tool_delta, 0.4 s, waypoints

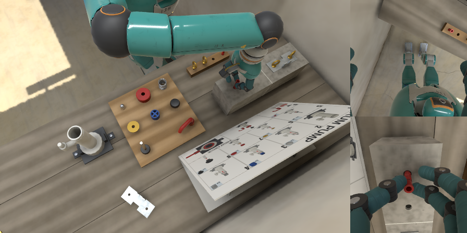R 182 589 338, 1 100 5, -52 -4 85, 8, tips 0 -11 145, 12 20 147, -12 9 146. L 273 392 652, 0 100 0, -61 0 -80, 126, tips 0 75 145, 12 -74 147, -12 -74 147. Camera 1568, -1 93 36, 100 1 0

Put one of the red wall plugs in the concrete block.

R500499518500500500496t500502500i500501500m500497499 L500500500
